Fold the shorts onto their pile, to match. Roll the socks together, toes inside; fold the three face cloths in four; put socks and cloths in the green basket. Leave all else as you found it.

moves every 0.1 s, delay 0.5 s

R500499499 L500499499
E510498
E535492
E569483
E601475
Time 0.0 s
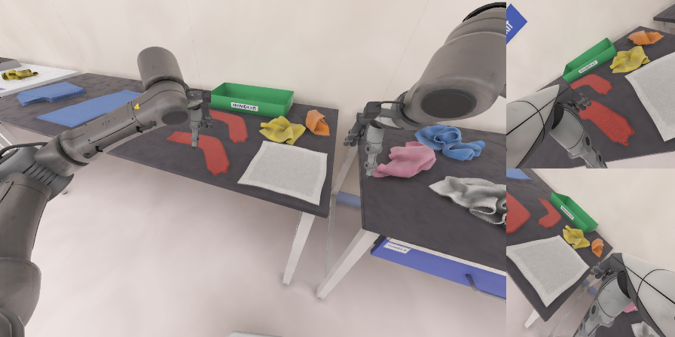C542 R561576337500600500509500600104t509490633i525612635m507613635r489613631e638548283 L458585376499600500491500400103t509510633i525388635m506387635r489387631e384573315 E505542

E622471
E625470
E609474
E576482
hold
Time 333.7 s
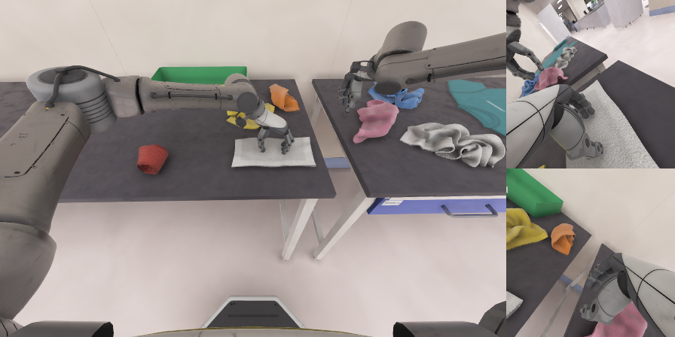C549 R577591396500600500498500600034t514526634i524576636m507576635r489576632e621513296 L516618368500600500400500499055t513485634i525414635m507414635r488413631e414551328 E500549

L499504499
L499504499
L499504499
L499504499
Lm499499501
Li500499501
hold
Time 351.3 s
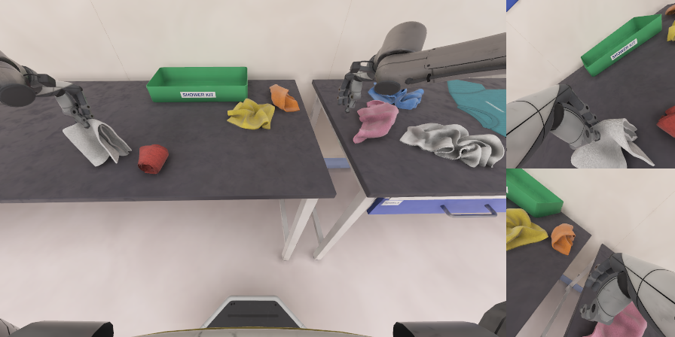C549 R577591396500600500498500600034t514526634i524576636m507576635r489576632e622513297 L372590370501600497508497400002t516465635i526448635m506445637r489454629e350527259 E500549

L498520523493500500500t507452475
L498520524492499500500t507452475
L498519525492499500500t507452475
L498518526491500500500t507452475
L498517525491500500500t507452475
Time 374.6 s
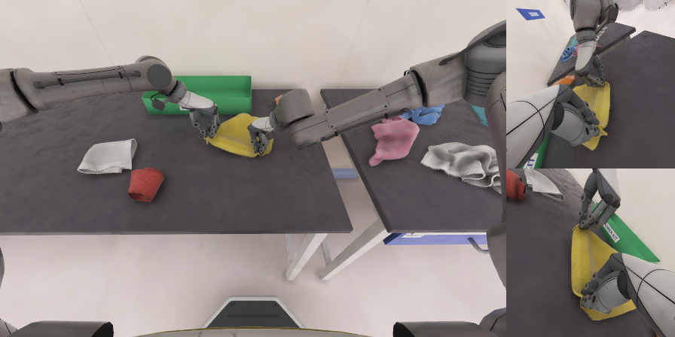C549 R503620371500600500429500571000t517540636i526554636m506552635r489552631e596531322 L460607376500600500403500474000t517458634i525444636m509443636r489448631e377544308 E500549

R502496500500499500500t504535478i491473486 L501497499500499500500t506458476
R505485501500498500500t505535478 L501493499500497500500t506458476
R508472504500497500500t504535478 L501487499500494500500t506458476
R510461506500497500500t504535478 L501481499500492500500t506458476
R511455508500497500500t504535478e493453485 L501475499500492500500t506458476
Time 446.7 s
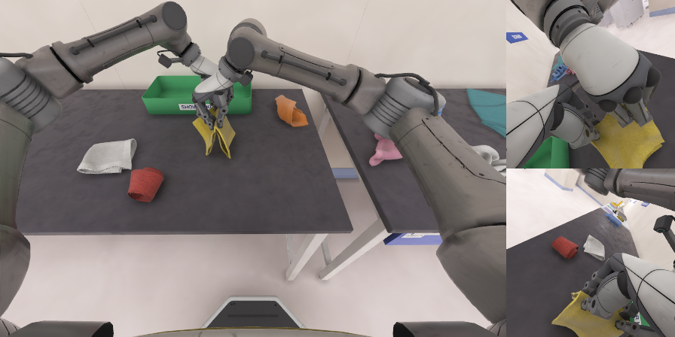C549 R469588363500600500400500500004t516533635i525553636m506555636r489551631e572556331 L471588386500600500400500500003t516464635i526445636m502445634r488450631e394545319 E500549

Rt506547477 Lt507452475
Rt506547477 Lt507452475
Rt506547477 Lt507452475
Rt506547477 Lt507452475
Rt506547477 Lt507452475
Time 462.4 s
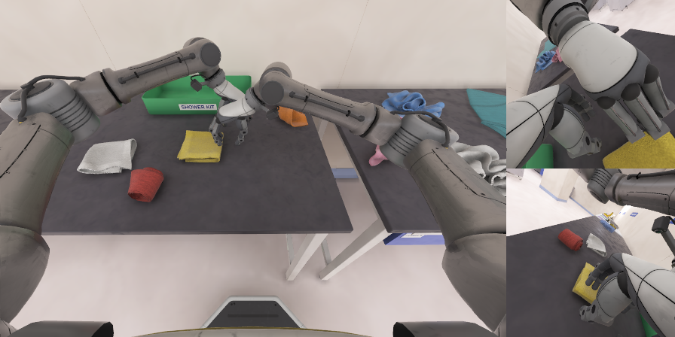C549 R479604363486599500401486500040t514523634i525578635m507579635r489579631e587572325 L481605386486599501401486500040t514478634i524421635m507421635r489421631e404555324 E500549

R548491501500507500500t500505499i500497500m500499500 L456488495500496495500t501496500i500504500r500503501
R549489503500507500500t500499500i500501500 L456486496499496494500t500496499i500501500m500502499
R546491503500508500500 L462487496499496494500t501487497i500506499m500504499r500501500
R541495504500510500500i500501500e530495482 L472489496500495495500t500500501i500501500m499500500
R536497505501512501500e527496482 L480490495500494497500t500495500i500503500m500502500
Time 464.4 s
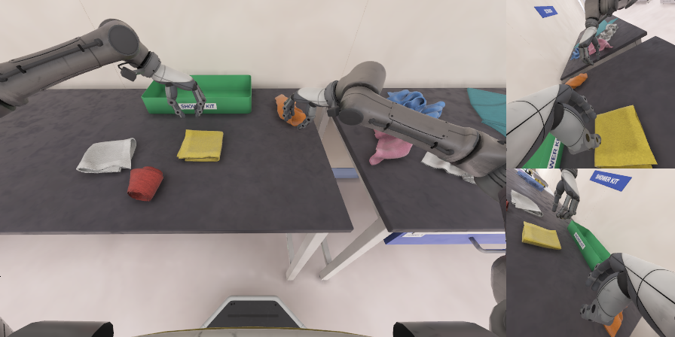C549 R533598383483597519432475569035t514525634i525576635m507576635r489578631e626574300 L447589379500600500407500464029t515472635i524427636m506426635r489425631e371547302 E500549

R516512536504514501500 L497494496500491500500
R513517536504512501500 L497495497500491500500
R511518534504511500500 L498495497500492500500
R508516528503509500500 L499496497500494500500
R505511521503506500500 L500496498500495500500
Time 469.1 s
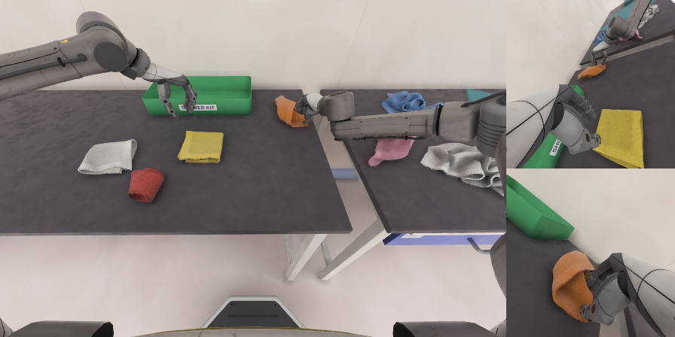C549 R550618419492593536480463591035t514525634i525576635m507576635r489578631e614552314 L444585375500600499424500435029t515472635i524427636m506426635r489425631e365542294 E500549

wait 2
R500503498t499496500
R500503496
R500502493t499495500
R500502490t499494501
R500502488t499493501
R500502486t499493501
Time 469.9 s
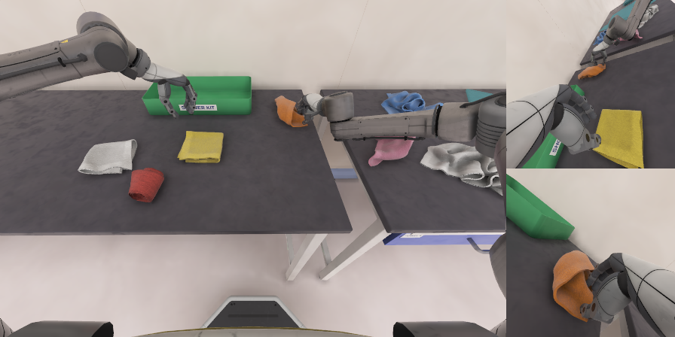C549 R550619419492593536480463591033t515527634i525576635m507576635r489578631e614553314 L444585375500600499424500435029t515472635i524427636m506426635r489425631e365542295 E500549

R499503485t499492501
R499503485
R500503486t499491501
R500503488
R499502491t498490501
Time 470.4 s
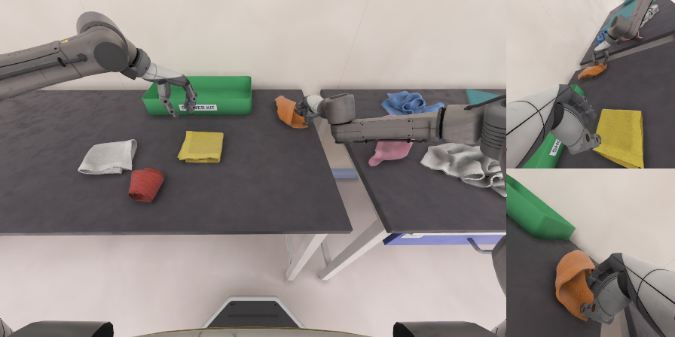C549 R550619416492593536480463591033t515527634i525576635m507576635r489578631e616553312 L444585375500600499424500435029t515472635i524427636m506426635r489425631e365542295 E500549

R500502494
R500503496
R501503497t498491501
hold
hold
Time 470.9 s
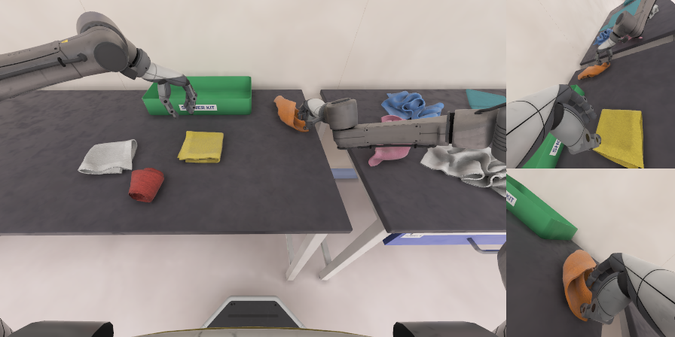C549 R549619409492593537480463591033t515527634i525576635m507576635r489578631e619553310 L444585375500600499424500435029t515472635i524427636m506426635r489425631e365542295 E500549

Rt498490501
R500504499498498500500
R498505500494495499500
R497506501491492498500
R497506501489491497500
R497507500488491496500
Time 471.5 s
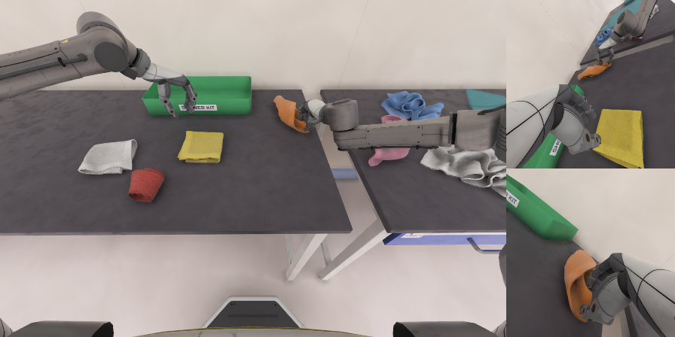C549 R549619408492593536480463591035t514526634i525576635m507576635r489578631e620553309 L444585375500600499424500435029t515472635i524427636m506426635r489425631e365542295 E500549

R497507500487491495500
R497507499488491495500
R498507499490492496500t498489501
R500505499493494497500
R501504499t499494501r500499500
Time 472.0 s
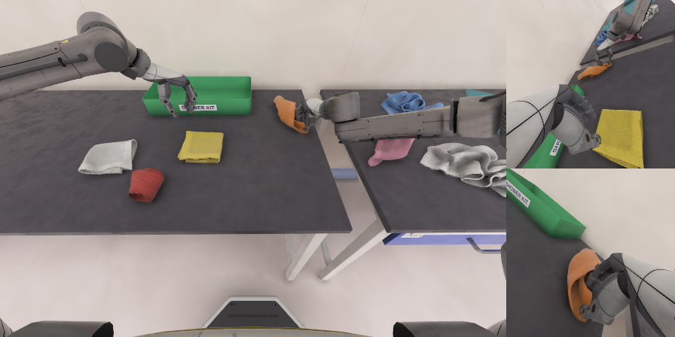C549 R548620409492596525471474592035t514525634i525576635m507576635r489577631e616545312 L444585375500600499424500435029t515472635i524427636m506426635r489425631e365542295 E500549

Rt500504500i500497500m500499500r500495500
Rt501512498i500495499m500497499r500494500
Rt501517496i499492498m500496499
Rt502523494i499488497m500493498r500497500
R500502500t503531488i498482494m500490497r500498500
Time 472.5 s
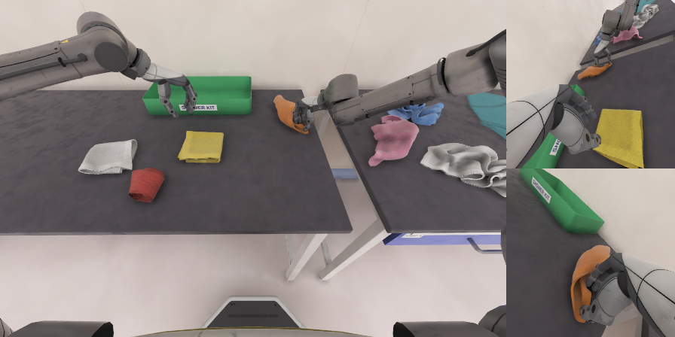C549 R547621408497600505456494590037t514523634i525576635m507576635r489577631e600525319 L444585375500600499424500435029t515472635i524427636m506426635r489425631e366542295 E500549

Rt503529487i498482494m500489497r500497500
R500501499t502523489i498484495m500491498r500496500
R500502499t502523489i498482494m499493499r500495500
R500503499t502524488i498481493m499493498r500495500
R500504499t502526487i498479492m499492498r500495500
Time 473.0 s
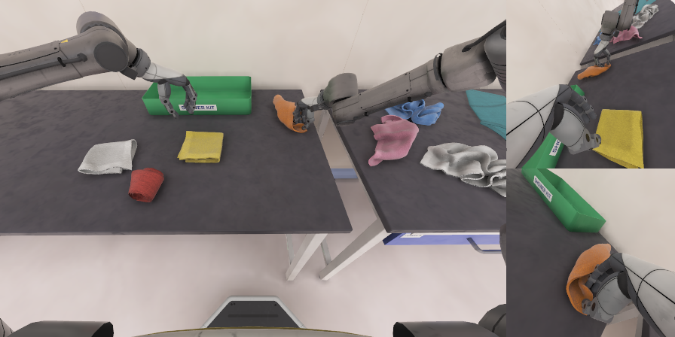C549 R547621408497600505456494590016t517538631i524569634m507572634r489571631e599525319 L444585375500600499424500435029t515472635i524427636m506426635r489425631e365542295 E500549

R500504500t502526486m500492497r500496500
Rt503526486i499478492m500492497r500497500
Rt503528485i499477491m500492497r500497500
R500504500t503528485i498477491m500492497
R500503499t503528485i494478491m500491497r500498500
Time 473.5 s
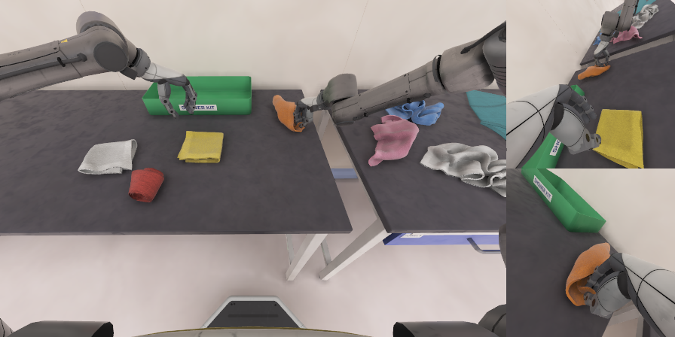C549 R547621409497600505456494589001t518547629i523565634m506563633r489566631e599525319 L444585375500600499424500435029t515472635i524427636m506426635r489425631e365542295 E500549

Rt503529484m500490496r500498500
Rt503529484i492479491m499489496r500498500
Rt503530484r500498500
Rt503530484i491479491
R500503498t503530483m500489495r500498500
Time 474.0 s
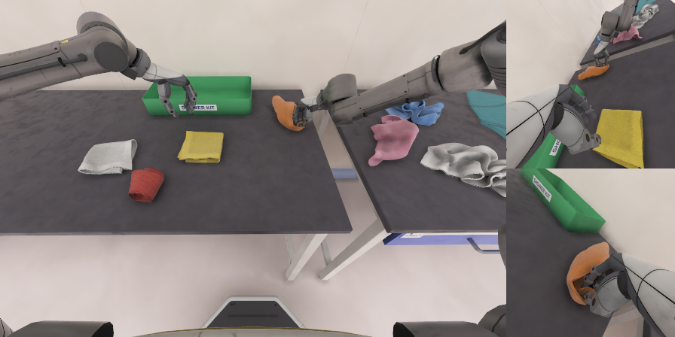C549 R547622409497600505456494590000t518548630i530561634m506561633r489560632e598526319 L444585375500600499424500435029t515472635i524427636m506426635r489425631e365542295 E500549

Rt504531483m500488495
Rt504531483i489480491
Rt504531483
R501504499t504531482i490478490m500488494r500499500
Rt504531482i495473488
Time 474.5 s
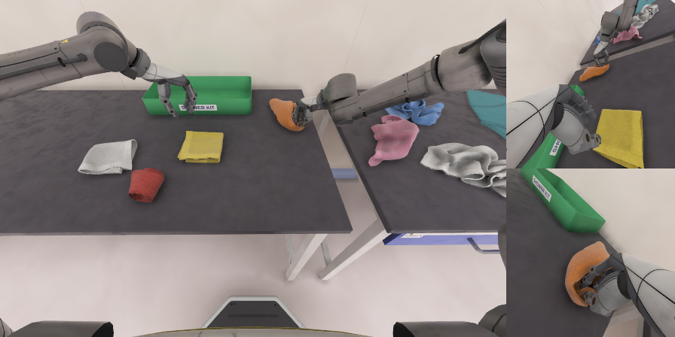C549 R547622409497600505456494590000t518548630i532559634m506560634r489558632e598525319 L444585375500600499424500435029t515472635i524427636m506426635r489425631e365542295 E500549

Rt504531482
R500498499500500500500t504531482m500489495r499499500
R498492497499501499500t504531482
R496483496498501498500t504531482m499488495e485479500
R492470495497501498500t504532482i493473488m499488494r500499500e479469499
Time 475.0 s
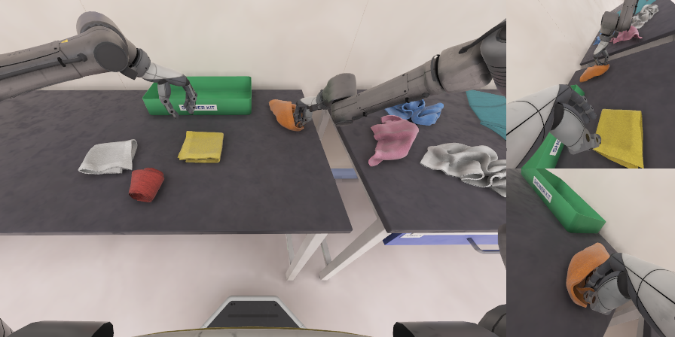C549 R547621409497600505456494589000t519549631i525564636m506559634r489556632e598525320 L444585375500600499424500435029t515472635i524427636m506426635r489425631e365542295 E500549

R491461493497502498500t504532482e478464496
R490457492497503498500t504532481i493473487e484468493
R490458492498503498500t504533481i494472487m500488494r500499500e496480492
R489458492498503498500t504533481e506490492
R490459492499503499500t504533481m500487494e506490492
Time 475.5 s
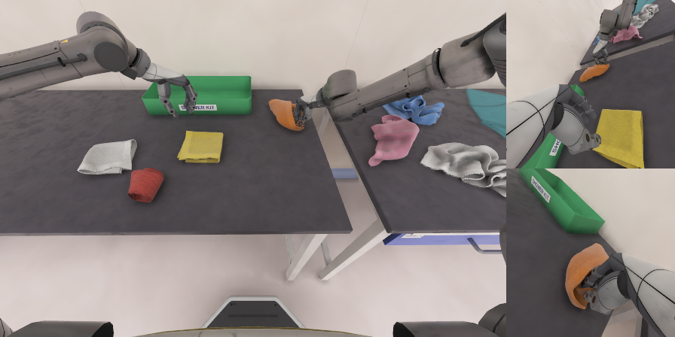C549 R546618409498600504457495590000t519549631i528562636m506558635r488555632e596521319 L444585375500600499424500435029t515472635i524427636m506426635r489425631e365542294 E500549

R490461492500503500500t504533481r500499500
R490466493500503500500t504533480i493471486
R491472494500503500500t504533480
R494480496t504533480
R498490497t504533480
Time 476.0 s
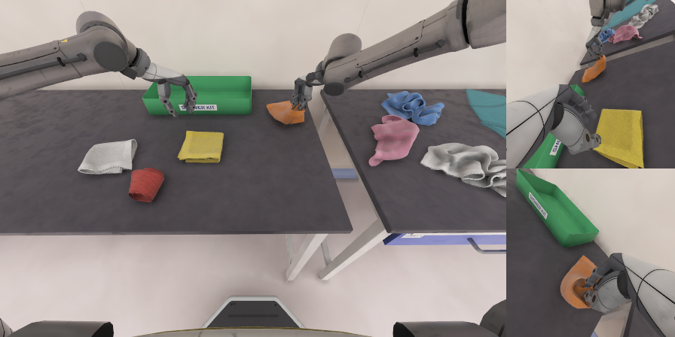C549 R541598406501600500461500592000t519549632i527563637m505558635r488553632e594508314 L444585375500600499424500435029t515472635i524427636m506426635r489425631e365542295 E500549

Rt504533480
R501499499t504533480
Rt504533480
Rt504533480
Rt504533480
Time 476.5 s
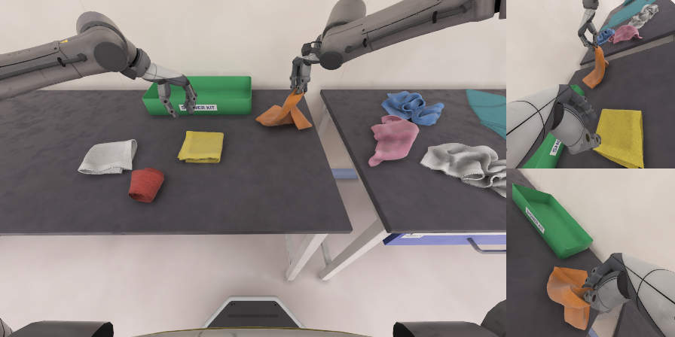C549 R537582403501600500465500594000t519549632i527563637m505557635r488552632e594501310 L444585375500600499424500435029t515472635i524427636m506426635r489425631e365542295 E500549

Rt504533480
Rt504533480
Rt504533480
Rt504533480
R498491497500501500500t504533480
R495480496500502500500t504533480
R491467495500503500500t504533480e491485494
R489459493500504500500t504533480e488482493
R487453493500505500500t504533480e488481491
R487453493500505500500t504533480e488483492
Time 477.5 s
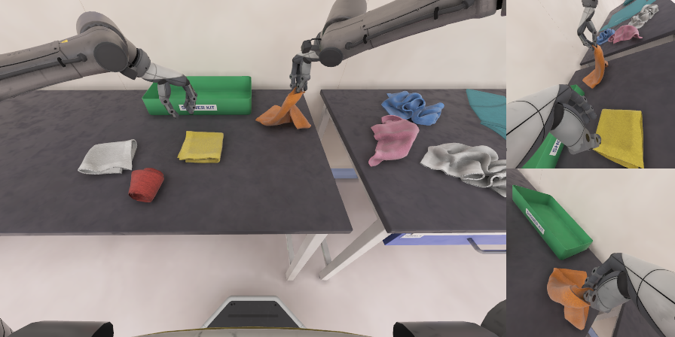C549 R536581403501600500465501594000t519549632i527563637m505557635r488552632e594500310 L444585375500600499424500435029t515472635i524427636m506426635r489425631e365542295 E500549

R487453493500505500500t504533480e487483492
R488453492500505500500t504533480e486484492
R488453492500505500500t504533480e485486493
R488453492500505500500t504533480e484486494
R487453493500506500500t504533480e482487495
